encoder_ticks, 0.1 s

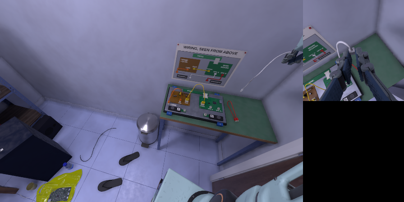R joints 13 17 3 88 7 35 -12, 685 -99 447, 64 -3 -77, -4 -100 0, 11. Torso joints 429. Base. Camera -14 174 739, 54 32 -78, 51 -86 0
2200,2239,2086,3051,2126,2452,1909,11,429,0,0,2048

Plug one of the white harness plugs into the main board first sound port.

2201,2239,2086,3051,2126,2452,1908,0,429,0,0,2048
